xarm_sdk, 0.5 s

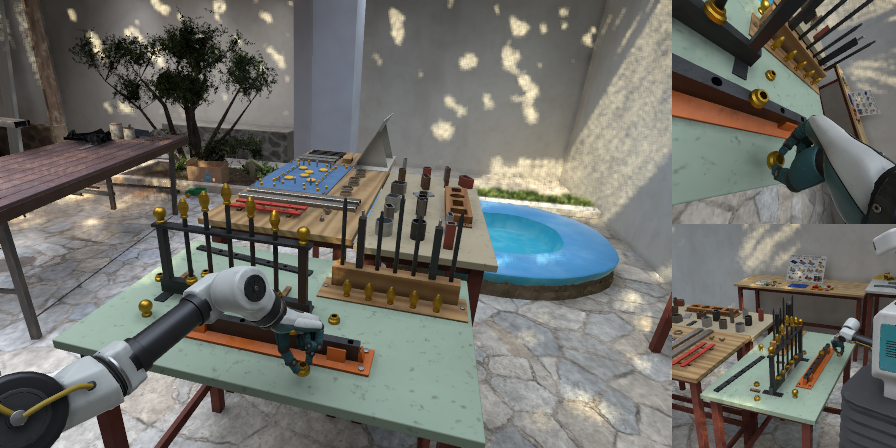R 480 -525 49, -7 -25 -97, 96 -28 0, 8, tips 15 30 124, 15 61 125, 7 45 63, -10 41 56, -22 42 51. Base. Camera -29 -842 585, 83 42 -38, 46 -89 4
arm.set_servo_cartesian([479.9, -524.9, 49.1, -179.9, 15.0, 73.9])
arm.set_gripper_position(73)
arm.move_thumb(15.2, 29.9, 124.1)
arm.move_index(15.4, 61.4, 125.2)
arm.move_middle(6.8, 44.8, 62.9)
arm.move_ring(-10.1, 41.4, 56.2)
arm.move_little(-21.8, 42.0, 51.0)
base.move(0.0, 0.0, 0.0)

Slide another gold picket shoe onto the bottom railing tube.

arm.set_servo_cartesian([510.7, -449.6, 102.5, -180.0, 15.0, 76.1])
arm.set_gripper_position(0)
arm.move_thumb(16.8, 40.5, 121.2)
arm.move_index(16.8, 53.1, 123.1)
arm.move_middle(6.8, 45.0, 62.7)
arm.move_ring(-10.1, 43.4, 56.2)
arm.move_little(-21.4, 42.1, 50.7)
base.move(-0.1, 0.0, 0.0)
